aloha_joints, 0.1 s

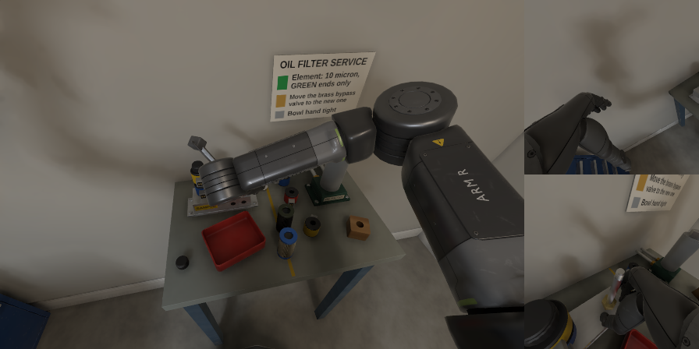R joints 107 16 -112 105 56 -90 159, 536 -45 865, 36 24 -90, 55 -84 0, 26, tips 14 19 124, 15 75 125, 6 44 69, -10 40 59, -21 39 54. L joints 120 63 -64 94 85 -104 29, 468 369 1188, 0 0 -100, -100 0 0, 96, tips 15 12 123, 21 -106 124, 4 -106 125, -13 -107 122, -28 -104 102. Torso joints 217. Base. Head -12 38. Camera 135 -16 1307, 69 -17 -70, -21 -98 3
[2.097, 1.096, -1.120, 1.636, 1.476, -1.818, 0.504, 1.00, 0.015, 0.012, 0.123, 0.021, -0.106, 0.124, 0.004, -0.106, 0.125, -0.013, -0.107, 0.122, -0.028, -0.104, 0.102, 1.863, 0.278, -1.950, 1.838, 0.970, -1.574, 2.782, 0.27, 0.014, 0.019, 0.124, 0.015, 0.075, 0.125, 0.006, 0.044, 0.069, -0.010, 0.040, 0.059, -0.021, 0.039, 0.054, 0.217, 0.000, 0.000, 0.000, -0.217, 0.663]

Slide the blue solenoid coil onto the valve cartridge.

[2.097, 1.096, -1.120, 1.636, 1.476, -1.818, 0.504, 1.00, 0.015, 0.012, 0.123, 0.021, -0.106, 0.124, 0.004, -0.106, 0.125, -0.013, -0.107, 0.122, -0.028, -0.104, 0.102, 1.864, 0.279, -1.949, 1.836, 0.971, -1.573, 2.779, 0.26, 0.015, 0.019, 0.124, 0.015, 0.074, 0.125, 0.006, 0.043, 0.074, -0.010, 0.040, 0.062, -0.022, 0.039, 0.055, 0.217, 0.000, 0.000, 0.000, -0.217, 0.663]
